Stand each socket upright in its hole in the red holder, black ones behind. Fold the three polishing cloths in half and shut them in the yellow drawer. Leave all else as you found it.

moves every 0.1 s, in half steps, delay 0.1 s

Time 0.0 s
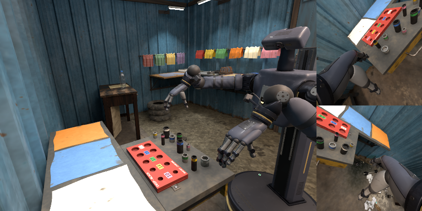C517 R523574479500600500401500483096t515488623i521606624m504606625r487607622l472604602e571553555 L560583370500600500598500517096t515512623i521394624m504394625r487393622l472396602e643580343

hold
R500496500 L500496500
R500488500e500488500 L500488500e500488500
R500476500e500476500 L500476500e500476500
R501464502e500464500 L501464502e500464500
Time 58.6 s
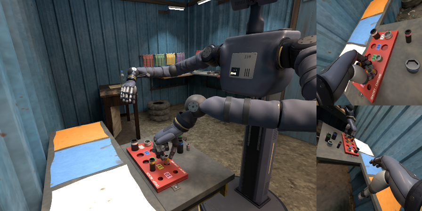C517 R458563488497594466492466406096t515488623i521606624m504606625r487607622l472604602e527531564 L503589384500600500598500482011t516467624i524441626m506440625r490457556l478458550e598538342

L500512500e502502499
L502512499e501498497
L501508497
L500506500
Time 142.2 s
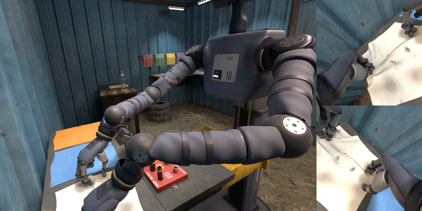C517 R441597370499600498422498437034t515515625i524563626m506565625r490540566l479539559e489550462 L462598329498600505593500536000t513455624i525448626m505445623r490457556l478458551e567546334

Ri500493500m500495500
Ri500493499m500495500
Ri499493499m500495500
Ri499493499m500495500
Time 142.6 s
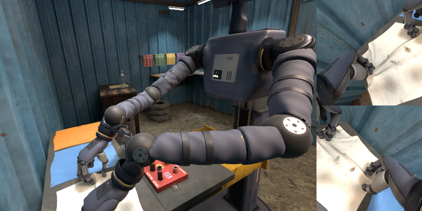C517 R441597370498600498422498437027t515515625i524555626m506559625r490540566l479539559e489550462 L462598329498600505593500536000t513455624i525448626m505445623r490457556l478458551e567546334

Ri500495499m500495500
Ri500495499m500495500
Rm500495500
Rm500495500
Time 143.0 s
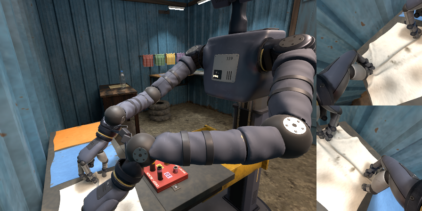C517 R441597370498600498422498437021t515515625i524549625m506553625r490540566l479539559e489550462 L462598329498600505593500536000t513455624i525448626m505445623r490457556l478458551e567546334

Rm500495500
Rt501515499i498496499m500497498r500500499l500500499
Rt502524496i497493497m499494496r500500497l500500497
Rt502531493i497491496m499491494
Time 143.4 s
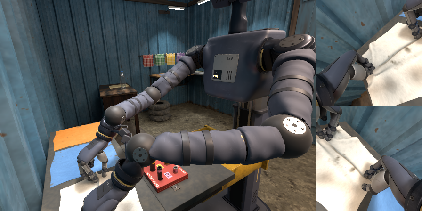C517 R441597370498600498422498437017t515515625i523546624m506548625r490540566l479539559e489550462 L462598329498600505593500536000t513455624i525448626m505445623r490457556l478458551e567546334

Rr500500497
Rt502520494m499493497r500500497l501501498
Rl501501498
Ri497495498m499494498r500500497l501501498
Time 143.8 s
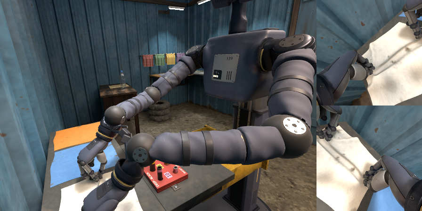C517 R441598370498600498422497437000t516529623i523542623m506543622r490540562l479540556e489550462 L462598329498600505593500536000t513455624i525448626m504445623r490457556l478458551e567546334

Rt501520494r500500497l500500498
Rm500494497l500500498
Rr500501498l500500498
Rr500501498l500501498
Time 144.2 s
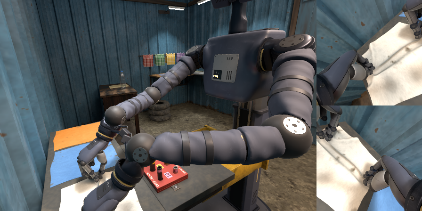C517 R441597370498600498422497437000t516529624i523543623m504542623r490540559l479540553e489550462 L463598329498600505593500536000t513455624i525448626m504445623r490457556l478458551e567546334

R499504503t501521494 L501502497t505471485i494518492m501511495
R499502503r499501499 L501500497t505473487i495517493m501510496
R499498503l500501499 L499496498t504475488i494516493m501509496
R499494503r500502499 L499492498t504476489
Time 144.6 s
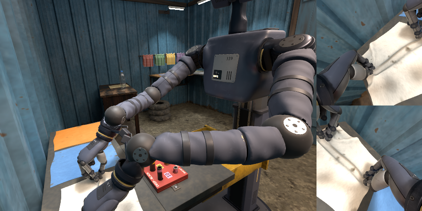C517 R441597370498600498422497437000t516529624i523543623m506542623r490541557l478541552e489550462 L463598329498600505593500536000t514455624i524448626m506445624r490457556l478458551e567546334

R498490501t501521493 L501488497t507477490m500509496
R498486501r500502499 L501484497
R500482500 L499480498i501514494
R499480503 L500480500t507476490
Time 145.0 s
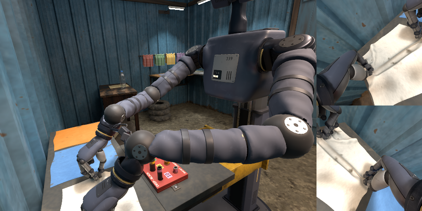C517 R441595370498600498422497437000t515529624i524543623m507543624r490543556l478542551e489550462 L463596329498600505593500536000t510457624i520449626m507443625r490457556l478458551e567545334

R499482503 L500482500m498509495
R500482500 L500482500t506477490i497511495
R502484499 L500484500
R500488500 L502488499
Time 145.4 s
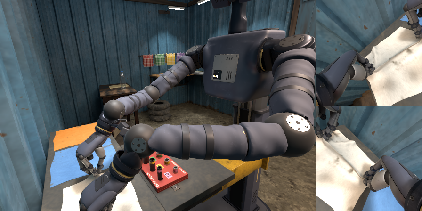C517 R441592370498600498422497438000t515529624i524543623m507543624r490543556l478542551e488549462 L462592329498600505593500536000t512456624i525451625m506443625r490457556l478458551e567544333

R500492500 L500492500
Lt505479491m500509496
hold
hold
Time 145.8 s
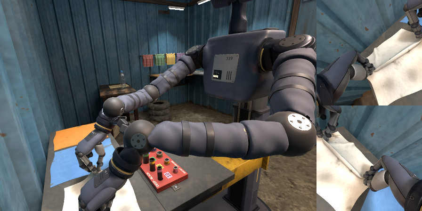C517 R441590370498600498422497438000t515529624i524543623m507543624r490543556l478542551e487548462 L463590329498600505593500536000t512456624i525451625m506443625r490457556l478458551e567543332

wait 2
R500496500 L500496500
R500492500 L502490499
R500482500 L503482501
R498474501 L503474501
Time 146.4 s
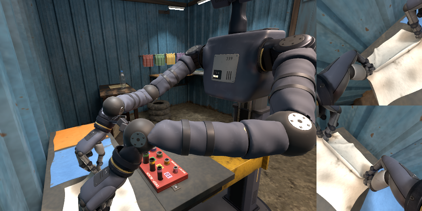C517 R441589370498600498422497437000t515529624i524543623m507543624r490543556l478542551e487548462 L463588329498600505593500536000t512456624i525451625m506443625r490457556l478458551e567543332

R498466501 L503466501
R498462501 L503462501
R497458499 L503458501
R497458499 L503458501
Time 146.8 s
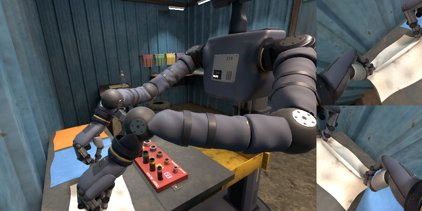C517 R440581370498600498422497438000t515529624i524543623m507543624r490543556l478542551e486546462 L463581329498600505593500536000t512456624i525451625m506443625r490457556l478458551e567541331

R499458498 L503458501
R497456499 L503458501
R497456499e489476498 L503456501
R497458499e489474498 L503458501
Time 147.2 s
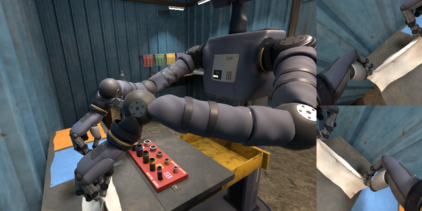C517 R440572369498600498422497437000t515530624i524543623m507543624r490543556l478542551e484542461 L463572329498600505593500536000t512456624i525451625m506443625r490457556l478458551e567538329

R498458501 L503458501
R498458501 L501456502
R498458501 L503458501
R497458499 L503458501e497476492
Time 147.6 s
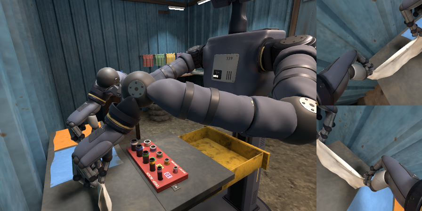C517 R439563369498600498422497438000t515530624i524543623m507543624r490543556l478542551e482537460 L464563330498600505593500536000t512456624i525451625m506443625r490457556l478458551e566534328

R499458498 L503458501
R499460498 L503460501
R497464499 L503464501
R498472501 L503470501
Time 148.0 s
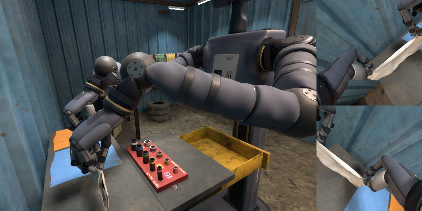C517 R439555369498600498422497437000t515530624i524543623m507543624r490543556l478542551e481533459 L464555330498600505593500536000t512456624i525451625m506443625r490457556l478458551e565530327

R500478500 L501480502
R500486500 L500488500
L500494500
hold
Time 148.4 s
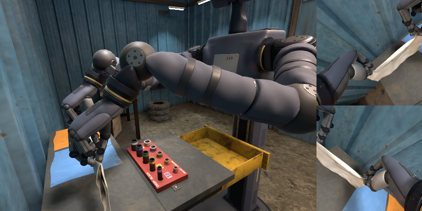C517 R439551369498600498422497437000t515530624i524543623m507543624r490543556l478542551e481530458 L465551330498600505593500536000t512456624i525451625m506443625r490457556l478458551e564528327

R500500500
hold
hold
hold
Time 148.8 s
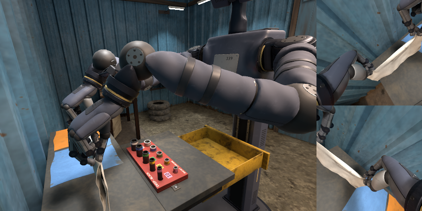C517 R439551369498600498422498437000t515530624i524543623m507543624r490543556l478542551e481530458 L464551330498600505593500536000t512456624i525451625m506443625r490457556l478458551e564527327

hold
hold
hold
hold
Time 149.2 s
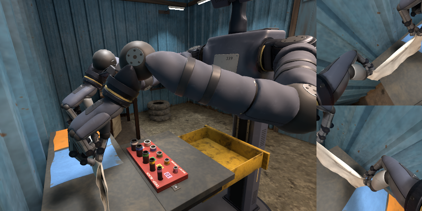C517 R439551369498600498422497437000t515530624i524543623m507543624r490543556l478542551e481530458 L464551330498600505593500536000t512456624i525451625m506443625r490457556l478458551e564527327

hold
hold
hold
R501498504 L501498504
R501496510 L503496509
